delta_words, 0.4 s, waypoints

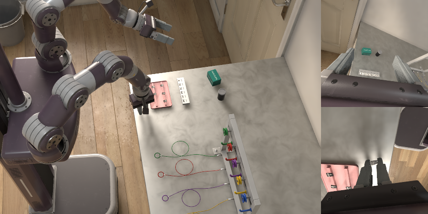R -67 1682 1023, 1 100 0, -92 1 -40, 16. L 45 1416 1223, 89 44 -8, 7 -31 -95, 94. Camera 1695, 1 85 53, 100 -1 0

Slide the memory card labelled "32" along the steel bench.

R left 11 down 2 near 3 cw 13 open 1 L right 0 tipaway 0
